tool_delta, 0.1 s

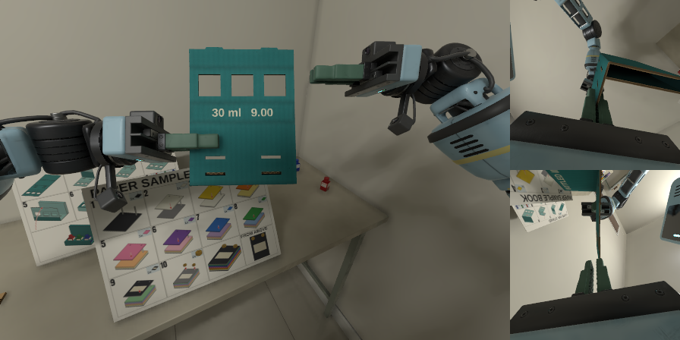R 105 23 344, -100 -1 -6, 6 -35 -94, 7. L -65 109 269, 100 -1 4, -3 55 83, 2. Base. Head -3 30. Camera 502, 0 51 86, 100 0 0

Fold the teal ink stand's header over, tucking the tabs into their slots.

R488503506500500514501 L502502500500500500498
